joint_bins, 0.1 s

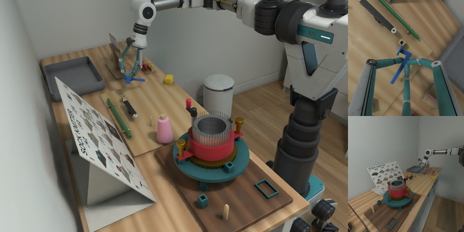R joints 91 101 -84 97 -88 67 -102, 488 -579 97, 39 0 -92, 13 -99 5, 5, tips 0 -12 198, 5 5 197, -4 6 197. Torso joints 256. Base. Camera 863 452 648, -41 -70 -58, -85 53 -5

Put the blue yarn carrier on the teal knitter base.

130 135 123 135 128 112 129 2 128 128 128 128 128 128 128 128 128 128 128 128 128
